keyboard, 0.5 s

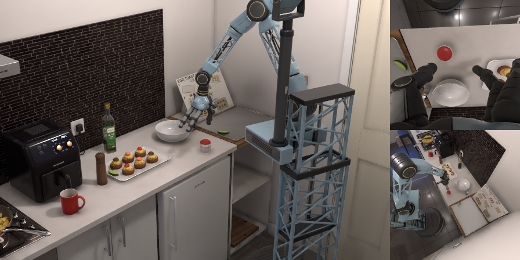R 37 1173 2621, -4 100 3, -74 -1 -67, 84, tips 0 -55 176, 30 124 157, 0 53 178, -30 125 157. Camera 1354, 0 42 91, 100 0 0

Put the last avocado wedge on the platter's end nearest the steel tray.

> d75 f6 w69 k1 e20
